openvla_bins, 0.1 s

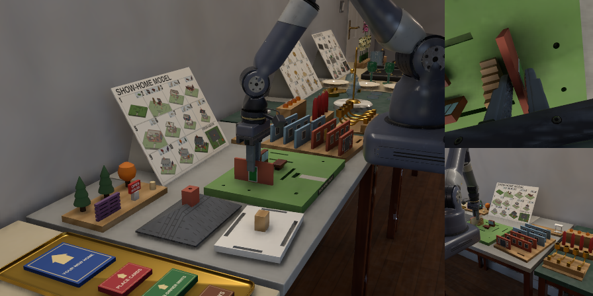R 82 46 1301, 1 95 31, -48 27 -83, 19. Base. Camera 509, -1 -95 -30

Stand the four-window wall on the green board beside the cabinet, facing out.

128 122 126 128 128 128 44 128 128 128
